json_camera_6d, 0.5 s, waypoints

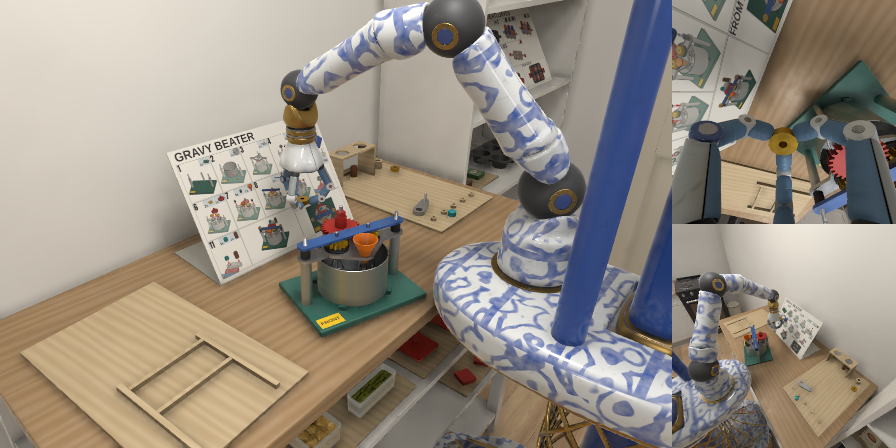R -72 -40 1121, -1 88 48, 67 36 -65, 23, tips 0 -21 131, 17 9 131, -17 9 131. Base. Camera 1526, 0 -88 -47
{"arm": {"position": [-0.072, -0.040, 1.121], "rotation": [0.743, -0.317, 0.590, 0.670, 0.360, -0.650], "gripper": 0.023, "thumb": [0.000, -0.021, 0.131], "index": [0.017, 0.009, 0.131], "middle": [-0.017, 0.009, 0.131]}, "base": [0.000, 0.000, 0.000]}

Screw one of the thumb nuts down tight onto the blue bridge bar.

{"arm": {"position": [-0.066, -0.013, 1.000], "rotation": [0.375, -0.442, 0.815, 0.927, 0.185, -0.326], "gripper": 0.009, "thumb": [0.000, -0.015, 0.128], "index": [0.008, 0.006, 0.127], "middle": [-0.008, 0.003, 0.126]}, "base": [0.000, 0.000, 0.000]}
